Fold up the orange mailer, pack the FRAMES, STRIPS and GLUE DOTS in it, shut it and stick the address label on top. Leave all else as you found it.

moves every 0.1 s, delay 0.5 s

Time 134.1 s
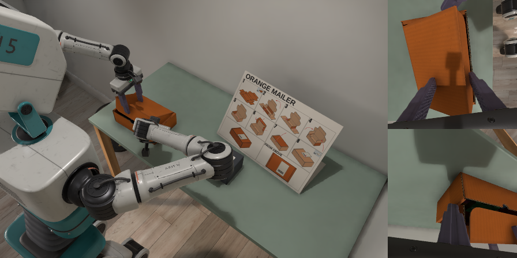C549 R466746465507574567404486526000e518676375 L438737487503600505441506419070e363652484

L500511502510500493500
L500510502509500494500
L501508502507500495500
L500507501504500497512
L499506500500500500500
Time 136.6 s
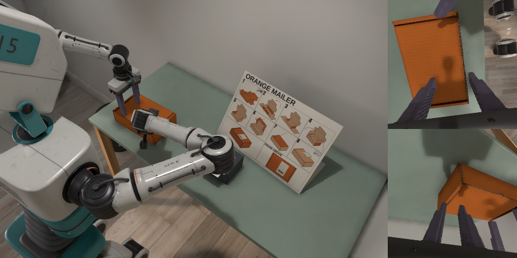C549 R466734465508575566405486527040e518668374 L436734484500600500441501419049e362650484

hold
hold
hold
hold
hold
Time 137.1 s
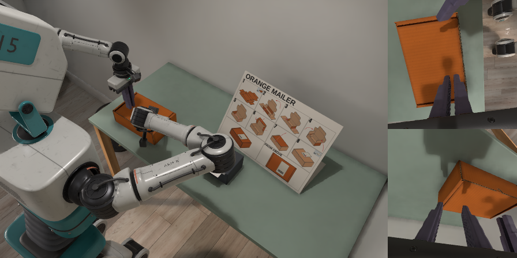C549 R466734465508575565405487527040e518668374 L436734484500600500441500419005e363650484

hold
R501501501
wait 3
B498500495
B492500481
R501500499 B483501464
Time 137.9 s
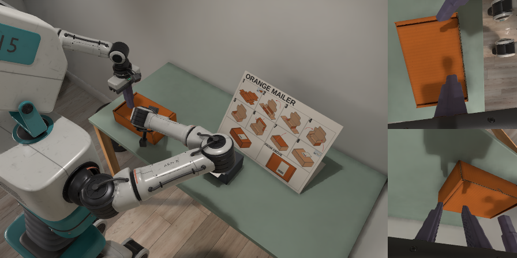C549 R467734465508575565405487527040e518668374 L436734484499600500441500419000e363650484

L501499498 B475501449
R500499498 B472501442
B473501444
B478501454
B486501470
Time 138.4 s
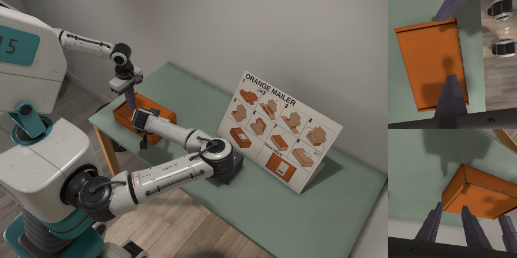C549 R470734458512575565406487533040e516668364 L440735479499600500436500423000e367650482

B495501488
R500501503 L499501502
hold
L500500500
hold
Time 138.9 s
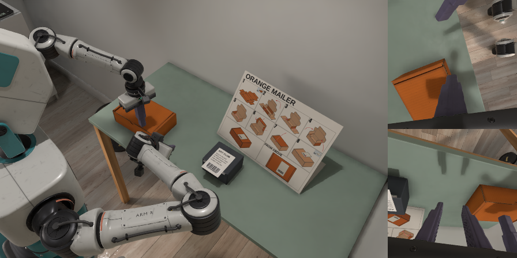C549 R477733430523575562414486549040e505668330 L451734457499600501423500436000e381650474

hold
hold
R510503493498491491500 L498499513500502500500
R519505486497482482500 L496498526500504499500
R523506483497478479500 L494497534499505499500
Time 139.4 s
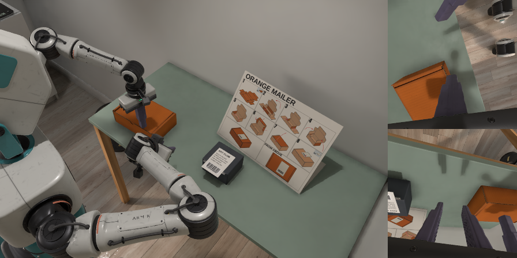C549 R477734431523575562414486549040e505668330 L451734457500600501423500436000e380650475

R524507482496478478500e500496468 L494497537499506499500
R524507482496478478500e498494469 L494497538499506499500
R524507483496477478500e497498466 L494496538500506499500
R524507483495477478500e496510463 L494496538500506499500
R524507482495478478500e494516462 L494497538500506499500
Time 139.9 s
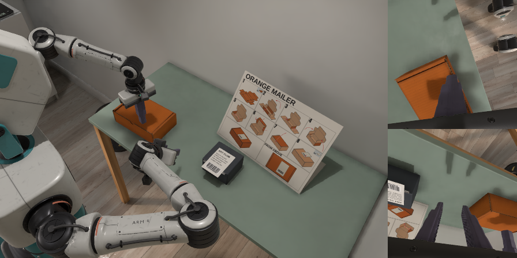C549 R484735426526572564405508529040e505667321 L450733467500600500420500440000e376652477

R524507482496478477500e492513462 L494497537500506499500
R523508482496477477500e490512464 L494497535500506499500
R522507483496478479500e489511468 L495497531500505499500
R521506484496480480500e489509473 L496498527500504499500
R518506486497482482500e490507479 L496499524500503499500
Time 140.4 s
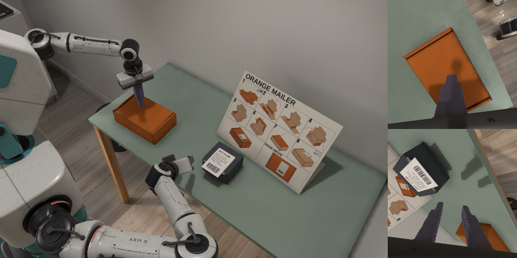C549 R497739416526566570414548486040e503670302 L446731488502600498414501450000e371656480

R514504489498485486500e493503485 L497499520500503499500
R508502494499492492500 L498499512
R503501498499498497500
L500500500
R500500501500500500500
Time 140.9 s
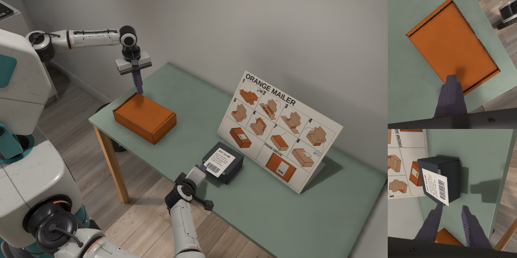C549 R509743407522562575451574454040e498675286 L443730504504600496409502458000e370658481

hold
R501500501
R509504509
R517509518
R518507521
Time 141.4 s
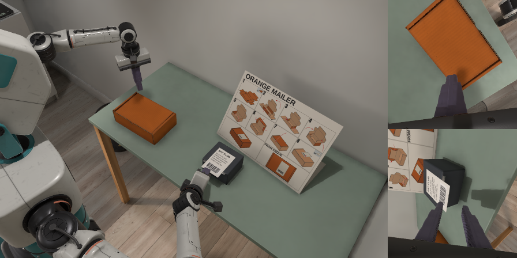C549 R511744406521561576460577450040e497675284 L443730507504600497409503459000e370659481

R516501519500501500500
R510494511
R503489503500500500484
R500490500
R500494500
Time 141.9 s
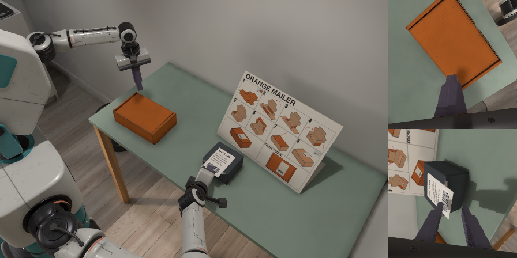C549 R517746412521561576459576450040e500675292 L443730507504600497409503459000e370659481

hold
hold
R500500500500500500475
hold
hold
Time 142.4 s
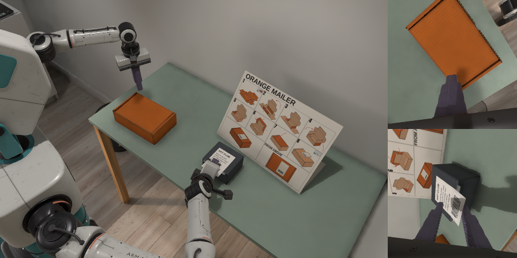C549 R519742415521561576459576450040e501673294 L443730507504600497409503459000e370659481

hold
hold
R500498499
R500494500
R500487500
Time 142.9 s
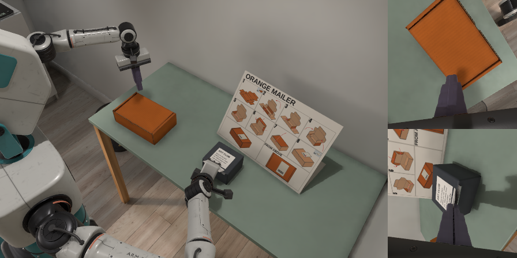C549 R519742415521561576459577450000e501673294 L443730507504600497409503459000e370659481

R501480501e499486500
R502473502
R502467503
R502463503e497492496
R502461503
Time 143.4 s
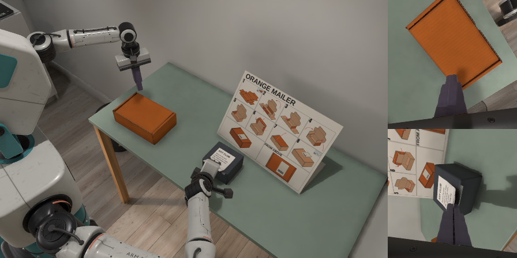C549 R519739415521561576459576450000e501671294 L443730507504600497409503459000e370659481

R501476501
R501491501
hold
hold
R483501516
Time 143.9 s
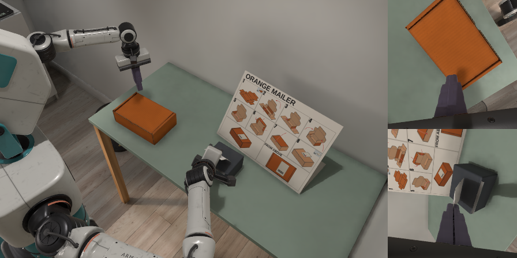C549 R520721416521561576459576450000e499665292 L443730507504600497409503459000e370659481

R466502533
R458502541500499499500
R457502542e510496548
R458502542500499500500e507496552
R457502542e503498555
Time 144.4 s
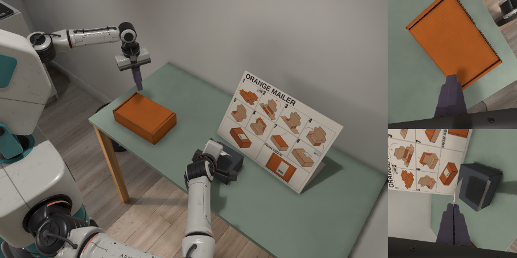C549 R518719419521561576459576450000e500664294 L443730507504600497409503459000e370659481

R458502541e499500555
R458501541501499500500e495502554
R457501541e490501555
R458502541500499500500
R458502541500499500500
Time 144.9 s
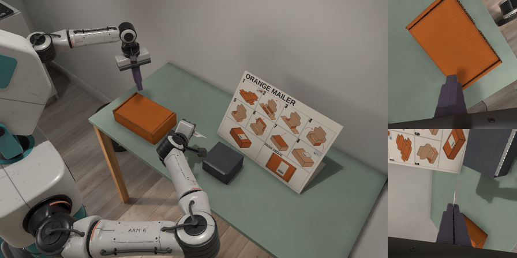C549 R494720442521561576460576449000e505662322 L443730507504600497409503459000e370659481

R458502540500499500500
R460501538e475503546
R463501536501499500500e474502540
R468501532
R473501526500499500500
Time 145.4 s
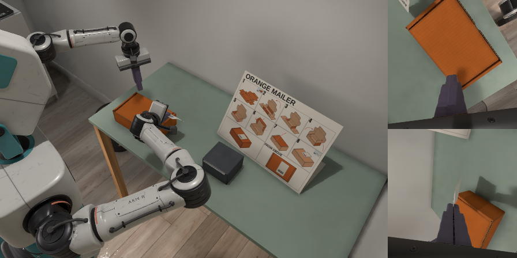C549 R471722465519561576461576449000e498663352 L443730507504600497409503459000e370659481

R485501515
hold
hold
R500500499
hold
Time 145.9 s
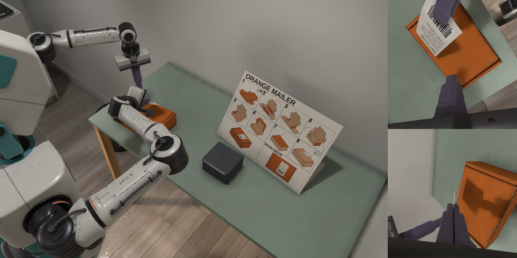C549 R452722484519562577461576448000e484665374 L443730507504600497409503459000e370659481

hold
R500513500
R499526498 L503501498
R495529493 L516507487
R491526489 L529514476e524502491
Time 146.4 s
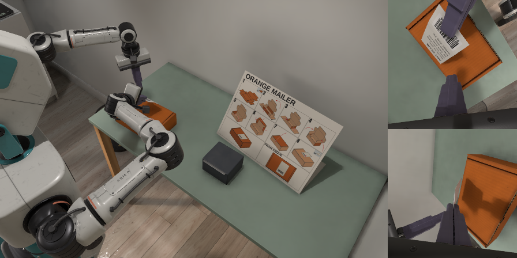C549 R450722485518561577462576448000e483665375 L443730507504600497409503459000e370659481

R492526488 L531522471e526505490
R493525490 L525526475501501500500e521511493
R494520494 L515528483e512512496
R496514496 L507525491
R498507498 L502521497
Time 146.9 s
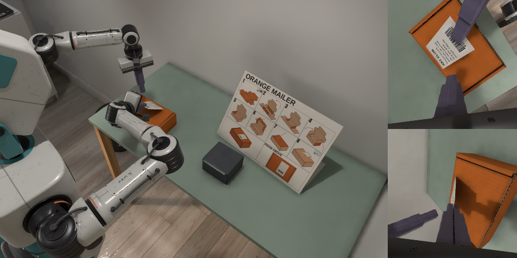C549 R448734482518561577462576448000e483673375 L450733502504600496409502459000e376660479

R499503499500500500510 L501516499
L500510500
R499500500
hold
hold
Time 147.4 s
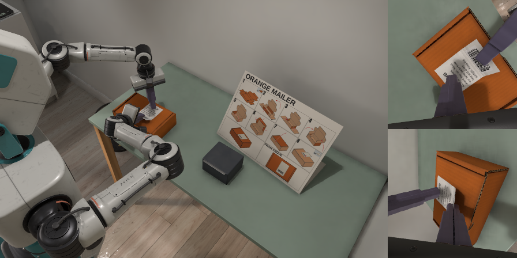C549 R446743479518561577462577448000e483679376 L457747493504600497408502460000e383666477

R499498499 L500510500499500500500
R499498498
R496495492
R490490486
R486488481e503489498
